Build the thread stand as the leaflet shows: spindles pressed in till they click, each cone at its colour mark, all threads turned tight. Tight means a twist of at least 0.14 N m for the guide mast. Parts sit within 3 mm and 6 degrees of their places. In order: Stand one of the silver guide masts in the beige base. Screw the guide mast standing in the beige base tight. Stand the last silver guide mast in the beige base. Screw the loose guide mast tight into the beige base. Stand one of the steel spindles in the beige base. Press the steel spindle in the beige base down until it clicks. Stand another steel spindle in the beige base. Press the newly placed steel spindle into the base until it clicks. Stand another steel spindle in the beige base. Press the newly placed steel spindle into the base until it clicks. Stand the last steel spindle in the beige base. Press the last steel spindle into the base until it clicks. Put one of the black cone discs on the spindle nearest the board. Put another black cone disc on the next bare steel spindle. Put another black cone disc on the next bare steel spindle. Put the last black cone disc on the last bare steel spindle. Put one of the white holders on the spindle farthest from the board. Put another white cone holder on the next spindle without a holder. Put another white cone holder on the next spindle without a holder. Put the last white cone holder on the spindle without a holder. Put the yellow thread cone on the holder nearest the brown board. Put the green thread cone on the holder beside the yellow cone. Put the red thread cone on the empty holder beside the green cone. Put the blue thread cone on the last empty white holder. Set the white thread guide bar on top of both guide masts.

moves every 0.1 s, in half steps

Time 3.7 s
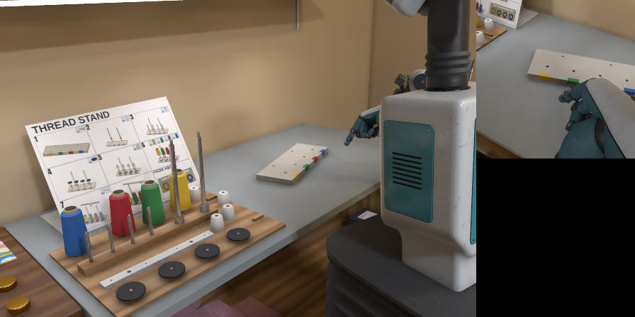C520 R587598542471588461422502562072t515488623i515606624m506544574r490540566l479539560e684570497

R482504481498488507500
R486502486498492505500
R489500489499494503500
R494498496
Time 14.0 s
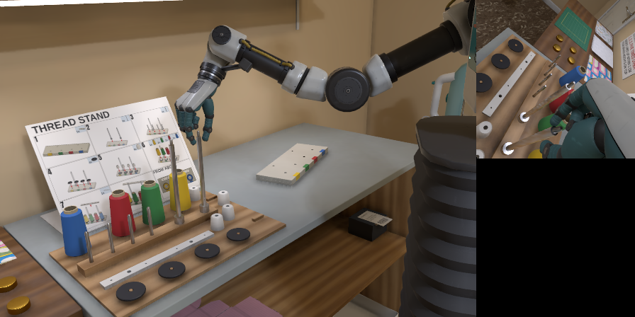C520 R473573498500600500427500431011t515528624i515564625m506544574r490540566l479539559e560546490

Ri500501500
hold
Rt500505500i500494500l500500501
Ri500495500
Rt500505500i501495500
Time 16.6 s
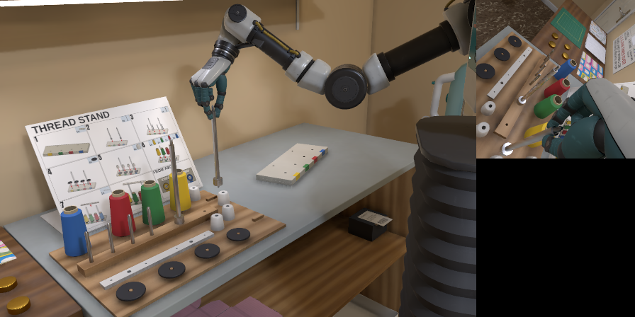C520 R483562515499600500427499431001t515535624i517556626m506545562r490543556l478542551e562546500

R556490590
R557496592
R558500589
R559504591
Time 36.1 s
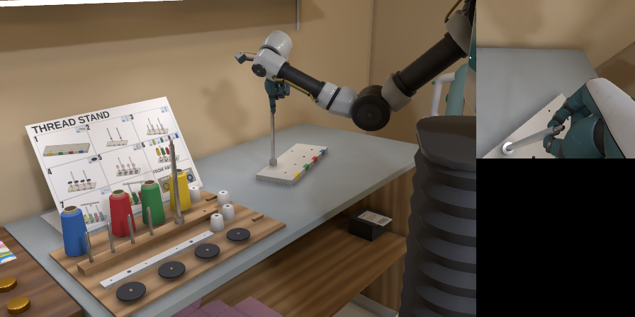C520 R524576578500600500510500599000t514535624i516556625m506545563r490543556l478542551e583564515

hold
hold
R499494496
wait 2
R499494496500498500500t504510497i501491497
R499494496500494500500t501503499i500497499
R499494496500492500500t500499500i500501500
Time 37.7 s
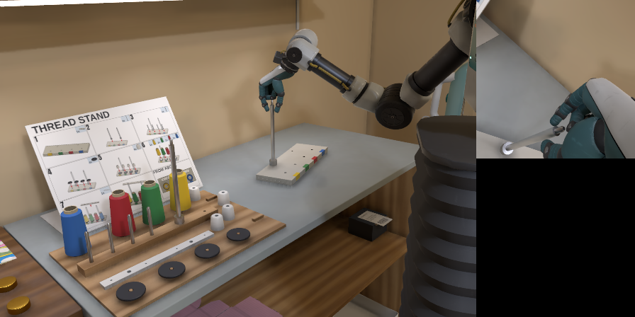C520 R524576579501600501417500556010t514529624i515565625m506543572r490541562l479538557e605566532

R500496496498384501500m500500502r500500502
R500496496496386501500r500500502l500500501
R499494498496388501500t500504500i500496500r500500503l500501502
R499494498499390503500m500501501
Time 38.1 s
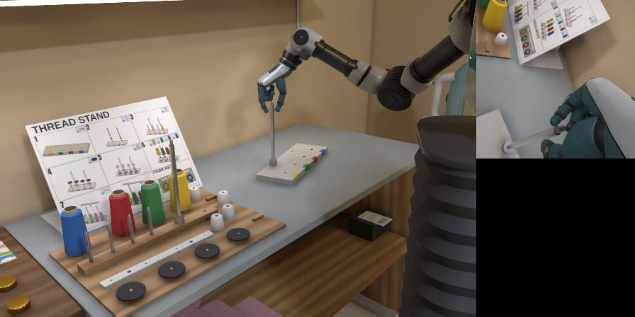C520 R523576578501600500402501483008t515530624i515564625m506543573r490540565l479539559e607556543

R499494496499392503500t500504500i500495500
R500496494498422501500t501503500i501495500
R502494493498458501500t500503500i500495500
R505496496500484500500t500499500i500495500
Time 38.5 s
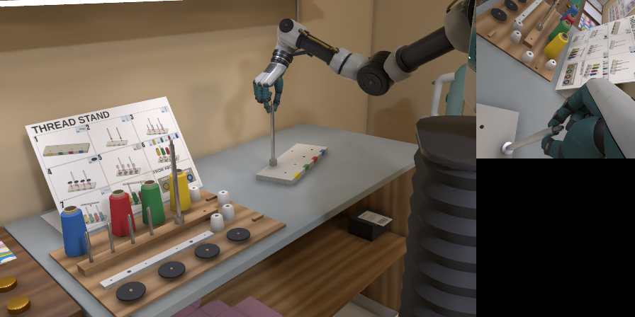C520 R523576578500600499425500434003t515533624i516557626m506544574r490541566l479539560e595546544

Ri501495500
R504498499502528499500t501504499i501495498
R502498499502568499500t501510497i502490496m500500497r500500498l500500498
R504498499500596500500t501516495i502486494r500500497
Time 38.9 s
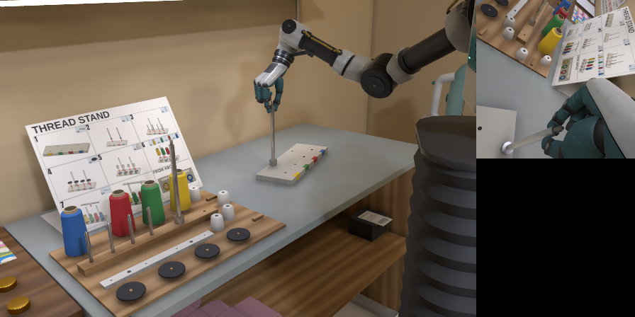C520 R523576578501600500415501448001t514533624i516556626m506544574r490541566l479539559e600550544

R506496498500606500500m500500497r500500497l501500497
R503496497500610500500t504513496m500500497r500500497
R502496495501616502500m500500497r500500497l501501498
R500496496503620501500m500500497r500500497l500500498
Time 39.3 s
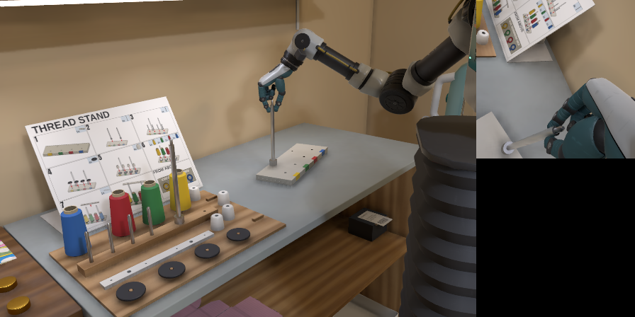C520 R523576579501600499402501518000t512535624i516556625m506544569r490541562l479540556e610561540

R502496495503620501500m500500497r500500497l500500498
R500494496502622499500
R500496496500620500500t506513496m500500497r500501497l500501498
R500496494500622500500
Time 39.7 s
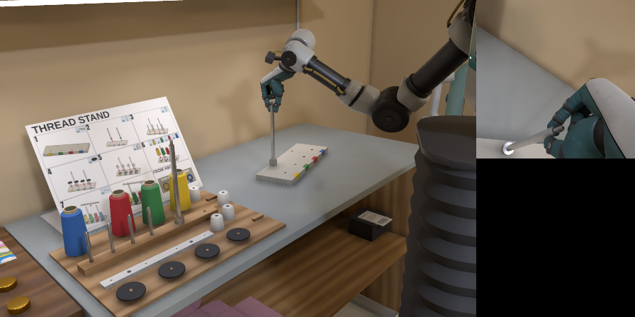C520 R524576579500600499445500584000t512535624i516555625m507544566r490541559l479540554e597568524

R500496494502622499500m500500497l500501498
R500494494501604497500t504508498i502492497m500500499l500500499
R498494494501558497500t500501500i500499500m500500501r500500501l500500501
R498494494502518499500t500498500i500501500
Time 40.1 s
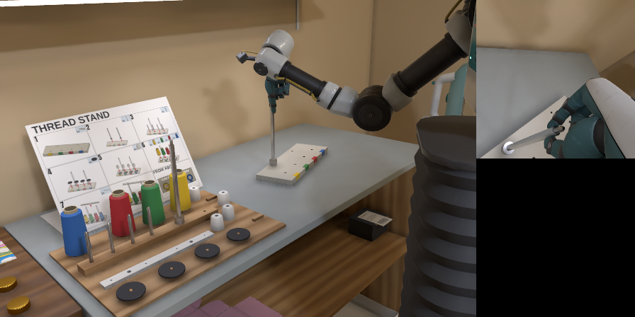C520 R524576578500600499508501600001t512534624i516557626m507544564r490541558l478541552e583563515

R500496496502498499500t501496500i499503500
R501496497500478500500t501494500i499507499m500500502r500499501l500499501
R501496497500440500500t502496500i499507499m500500502r500500502l501498503
R501496497500406500500t502499500m500500502r500500502
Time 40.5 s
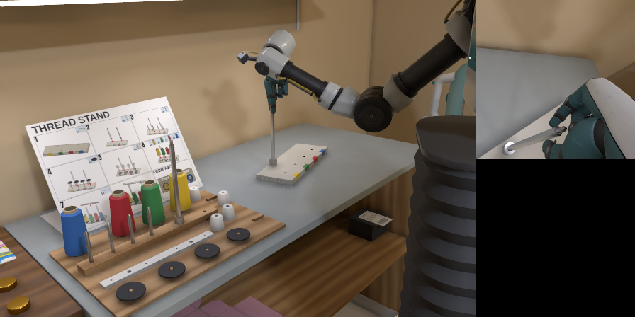C520 R523576578500600500491500600010t513529624i515563625m507544567r491541559l478540554e586565516

R504496499500388500500i500502500m500500502r500500502l501499503
R502494499500384500500m500500502r500500502l500500502
R501494497501384502500i500499500m500500502l500500502
R499496496499384503500m500500502r499500502l500500502
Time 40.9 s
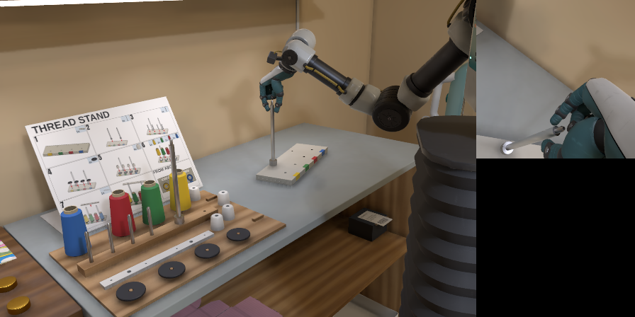C520 R524576579501600500425500567010t514530624i515565625m507544569r491541562l479539558e602567529

R499496496498384501500m500500502
R499496496498384501500m499500502r500500502
R499494496499388503500m499500502r500500502l500500501
R501494497499388503500t501503501i500496501m500500503r500500502
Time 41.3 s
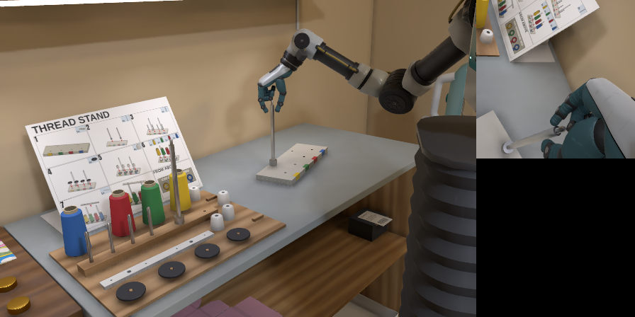C520 R523576578501600501400501495010t514530624i515565625m506544572r490541565l479539559e609558542

R501494497498390501500i500496500
R499494496498398501500t501504500i501495500m500500502
R498494494498432501500t500505500i501494500
R500494496498468501500t500505500
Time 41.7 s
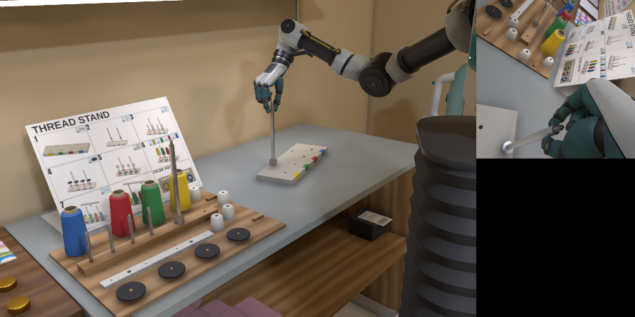C520 R523576578500600500423500436003t515533625i516559626m506544574r490541566l478539560e595547544

R505496496500488500500t500500499i500494500
R505496496500502500500t500502499
R503496497502540499500t501508498i501492497m500500499l500500499
R502496499502578499500t501514496i502488495m500500497r500500497l501500497
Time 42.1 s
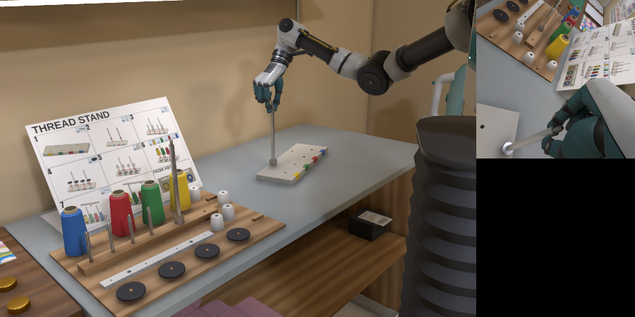C520 R523576578501600500421500439002t515533625i516556626m506544574r490541566l478539560e597548544

R504496499500600500500t502518495i503485494
R503496497501608502500t503516495m500500497r500500497l501501497
R502496495501610502500t505515495m500500497r500500497l501501497
R502496495501614502500i502485494m500500497
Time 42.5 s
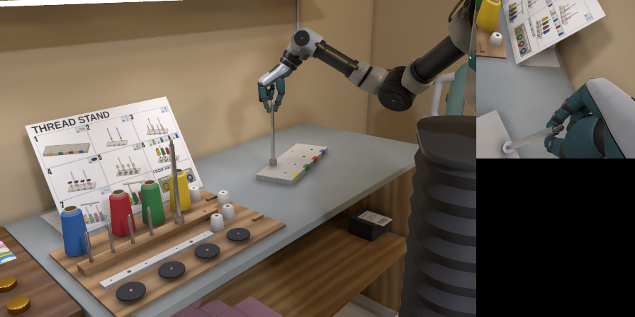C520 R523576579500600500400500505000t512536624i517556626m506544570r490541562l479539556e610559541

R500496496500618500500m500500497r500500497l500500498
R500496494502622499500
R500496494502620499500t507514496m500500497r500501497l500500498
R500496494502622499500
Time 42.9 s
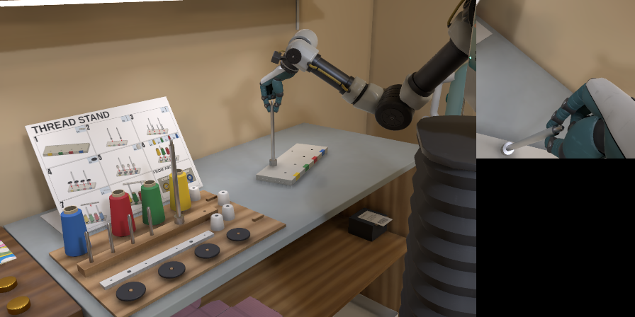C520 R524576579499600500434500575000t511536624i517556626m506544567r490541559l479540553e601568527

R500496494499622498500t508515495m500500497r500501498l500501498
R500496494501620497500
R498494494501592497500
R498494494501546497500t509515495m500501498r499501499l500501499
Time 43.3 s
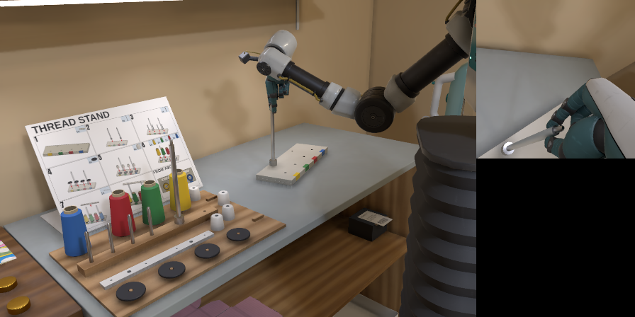C520 R524576578499600500504500600000t512536624i517556626m506544564r490542557l478541551e584564516

hold
hold
R501496497500500500500t510515495r500501499
hold
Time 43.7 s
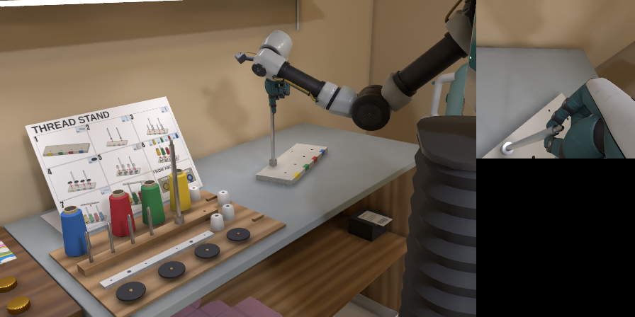C520 R524576578500600500511500599000t513536624i517556626m506545562r490543556l478541551e583563515

hold
hold
hold
R496496495500496500500t505509498i500492497
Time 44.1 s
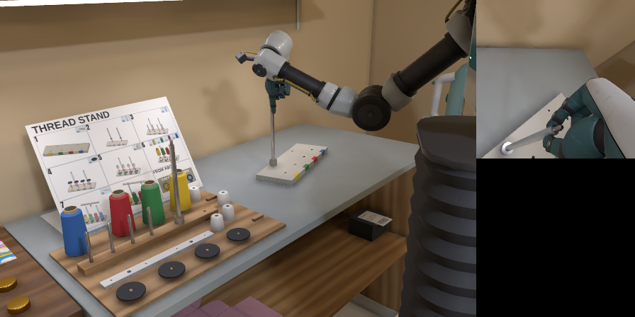C520 R525576578500600500511500599000t514535624i517556626m506545562r490543556l478541551e583564515

R494494496499494498500t500501500i500499500
R494494496499492498500t500498500i500502500
R496496495499484498500t501496500i501504500
R499496496500450500500t502494499i500508499m500500502r500499502l500499501
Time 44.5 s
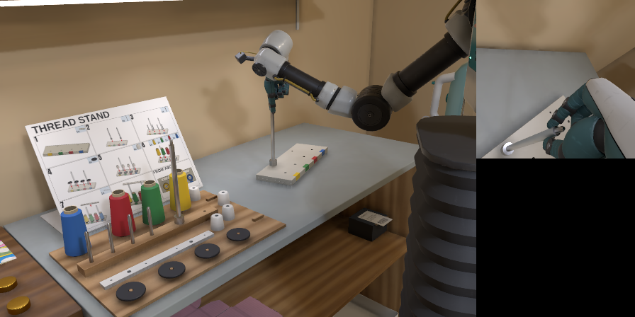C520 R524576578500600500507500600003t513533625i517558626m506545562r490543556l478541551e583564515

R501496497498414501500i498507499m500499505r500498504l500499503
R504496499498392501500t501498500i498504500m500499506r500499503l501498506
R504496499500386500500m500500506r500499506
R501496497500384500500m500501504
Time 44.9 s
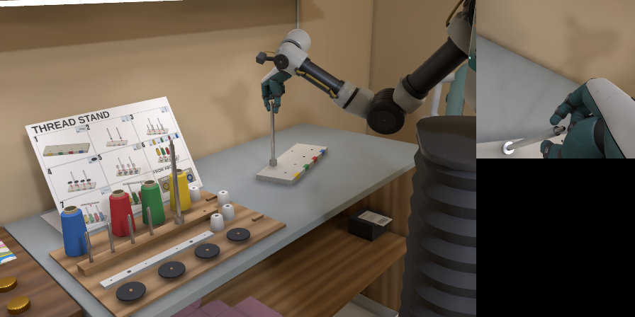C520 R524576579501600500444500583011t515529624i516565626m506544569r490541560l478539556e597568524

R499496496500382500500m500501503r500500504l500500502
R499496496498382501500m500500502r500500502l500500502
R499496496498384501500m500500502r500500502
R499494496499386503500l501500502
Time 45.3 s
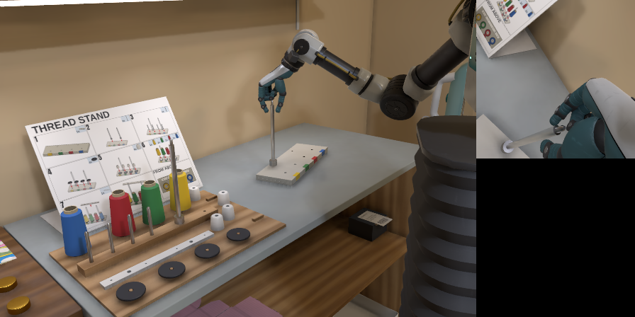C520 R524576578501600501402501520011t515529624i516565626m506544572r490541565l478539558e609561539

R499494496499388503500t500505500i500494500m500499502r500499502
R501494497498390501500m500499502
R501494497498392501500t500505500i500493500
R500494494498422501500t500505500i501493500
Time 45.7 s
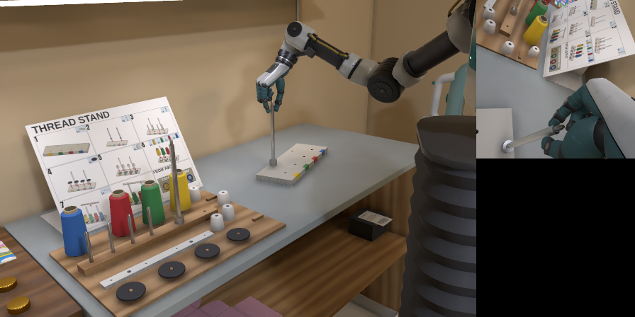C520 R523576579501600501414501448003t515534624i516559626m506544574r490540566l479539560e600550544

R500494494498458501500t500504500i500496500
R502496495500484500500t500503499i501496499
Rt501508497i501493497m500500499r500501498l500500499
R504498499500528500500t501512495i502488495m500500497r500500497l500500497
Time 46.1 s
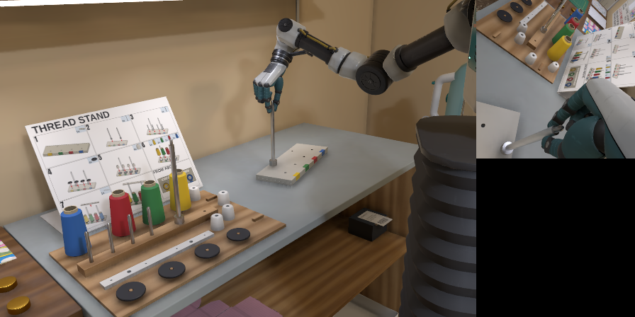C520 R523576578500600500427500432001t515534625i516557626m506544574r490540566l479539560e594546544

R502496499500568500500t501513496i502487495r500500497l501500497
R504496499500596500500t501513496m500500497r500500497
R503494497500606500500t503514496i503486495m500500497r500500497l501501497
R502496495500610500500m500500497r500500497
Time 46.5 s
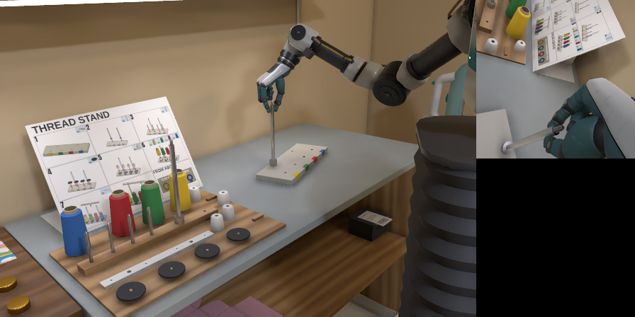C520 R523576579501600500402501481000t513535624i516556626m506544570r490540562l479539556e607556543

R500496496501614502500m500500497r500500497l500500498
R500496496501618502500i501485494m500500497r500501497l500500498
R500496496502620499500t506514495m500500497l500500498
R500494496501620497500
